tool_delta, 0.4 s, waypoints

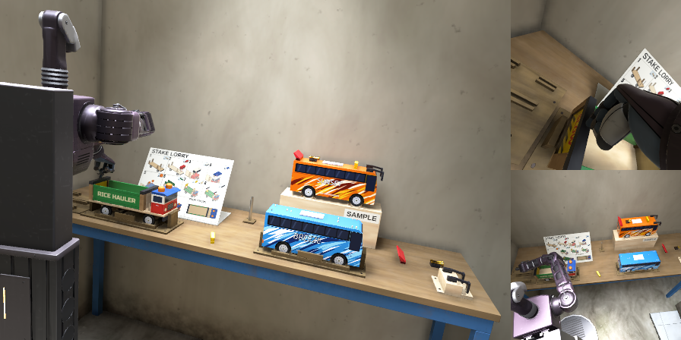R -605 422 1549, -1 100 1, 44 0 90, 0, tips 17 36 68, 16 30 100, 5 36 62, -9 34 55, -19 32 50. Base. Camera 1358, 2 20 98, 99 -11 0

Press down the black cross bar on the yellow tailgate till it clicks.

R494500515501498500500t500501500i495524507m500500501r500500500l500500501 B500500500
